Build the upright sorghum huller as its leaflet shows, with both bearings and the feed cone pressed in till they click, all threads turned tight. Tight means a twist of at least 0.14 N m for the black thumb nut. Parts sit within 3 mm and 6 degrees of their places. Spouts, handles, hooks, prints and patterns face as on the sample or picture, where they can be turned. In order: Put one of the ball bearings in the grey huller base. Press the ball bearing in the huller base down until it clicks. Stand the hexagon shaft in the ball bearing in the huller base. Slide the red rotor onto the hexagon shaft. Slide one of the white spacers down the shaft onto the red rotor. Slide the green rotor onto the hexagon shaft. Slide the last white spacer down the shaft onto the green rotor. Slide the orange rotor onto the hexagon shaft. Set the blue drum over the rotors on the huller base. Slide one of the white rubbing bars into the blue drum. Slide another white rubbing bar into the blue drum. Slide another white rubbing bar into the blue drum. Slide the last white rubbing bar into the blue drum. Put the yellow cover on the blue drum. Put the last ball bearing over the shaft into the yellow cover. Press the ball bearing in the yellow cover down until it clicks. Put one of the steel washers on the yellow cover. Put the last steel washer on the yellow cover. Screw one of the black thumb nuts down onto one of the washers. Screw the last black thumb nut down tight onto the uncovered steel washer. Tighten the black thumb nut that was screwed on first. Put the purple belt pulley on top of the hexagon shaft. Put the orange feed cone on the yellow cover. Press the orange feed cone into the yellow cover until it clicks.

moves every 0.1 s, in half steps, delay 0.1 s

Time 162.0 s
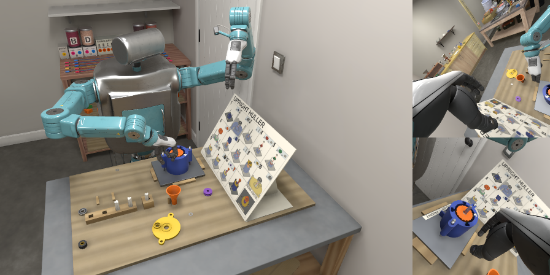C534 R463686487504600502592496540014t515527624i515568626m506544574e372639480 L524608505500600500514500599068t515495624i523412626m507412625e541618567

R458512453500562502500
R458512453500562502500e449468509
R458512453500562502500e456466510
R459514454501562502500e465472510
R459514454501562502500
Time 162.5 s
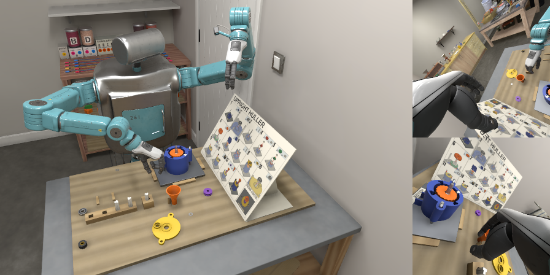C534 R452689475503600499599497485014t515527624i515568626m506544574e356632481 L524608505500600500514500599068t515495624i523412626m507412625e541618567

R458514453500564502500
R458512453500564502500
R458512453501562502500
R458512451502562500500
R457514449500562502500
